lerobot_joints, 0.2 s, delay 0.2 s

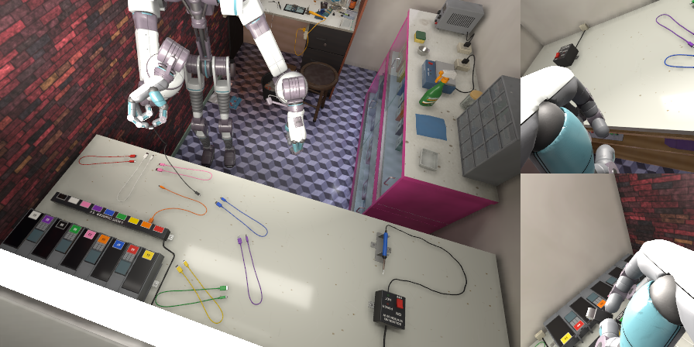R joints 51 -1 -32 111 -30 -113 100, 733 -26 417, 72 20 -67, 28 -96 1, 2, tips 24 41 133, 27 72 135, 9 56 78. L joints 24 31 11 113 21 -97 18, 621 483 202, 0 1 -100, -94 -35 -1, 2, tips 24 -42 133, 27 -75 135, 9 -54 93. Torso joints 567. Base. Camera 1285 329 1102, -50 2 -86, -4 100 5
{"right_j1.pos": 50.9, "right_j2.pos": -1.1, "right_j3.pos": -31.7, "right_j4.pos": 111.0, "right_j5.pos": -30.2, "right_j6.pos": -113.4, "right_j7.pos": 99.9, "right_grip.pos": 2, "right_thumb_x.pos": 23.9, "right_thumb_y.pos": 41.4, "right_thumb_z.pos": 133.4, "right_index_x.pos": 26.9, "right_index_y.pos": 72.0, "right_index_z.pos": 135.3, "right_middle_x.pos": 8.5, "right_middle_y.pos": 56.3, "right_middle_z.pos": 78.1, "left_j1.pos": 23.8, "left_j2.pos": 31.4, "left_j3.pos": 10.6, "left_j4.pos": 113.1, "left_j5.pos": 20.6, "left_j6.pos": -96.9, "left_j7.pos": 18.0, "left_grip.pos": 2, "left_thumb_x.pos": 23.9, "left_thumb_y.pos": -41.7, "left_thumb_z.pos": 132.9, "left_index_x.pos": 26.9, "left_index_y.pos": -74.9, "left_index_z.pos": 135.5, "left_middle_x.pos": 9.0, "left_middle_y.pos": -54.0, "left_middle_z.pos": 92.8, "t1.pos": 567.0, "forward.pos": 0.0, "left.pos": 0.0, "turn_left.pos": 0.0}

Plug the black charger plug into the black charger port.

{"right_j1.pos": 58.9, "right_j2.pos": -8.7, "right_j3.pos": -17.1, "right_j4.pos": 101.9, "right_j5.pos": -41.5, "right_j6.pos": -115.3, "right_j7.pos": 102.2, "right_grip.pos": 0, "right_thumb_x.pos": 25.4, "right_thumb_y.pos": 53.2, "right_thumb_z.pos": 127.9, "right_index_x.pos": 29.0, "right_index_y.pos": 61.2, "right_index_z.pos": 129.7, "right_middle_x.pos": 8.5, "right_middle_y.pos": 55.6, "right_middle_z.pos": 78.7, "left_j1.pos": 23.8, "left_j2.pos": 31.4, "left_j3.pos": 10.4, "left_j4.pos": 113.1, "left_j5.pos": 20.5, "left_j6.pos": -96.9, "left_j7.pos": 18.0, "left_grip.pos": 2, "left_thumb_x.pos": 23.8, "left_thumb_y.pos": -41.5, "left_thumb_z.pos": 132.9, "left_index_x.pos": 26.1, "left_index_y.pos": -74.9, "left_index_z.pos": 134.8, "left_middle_x.pos": 9.0, "left_middle_y.pos": -54.0, "left_middle_z.pos": 93.4, "t1.pos": 567.4, "forward.pos": 0.1, "left.pos": 0.1, "turn_left.pos": 0.0}
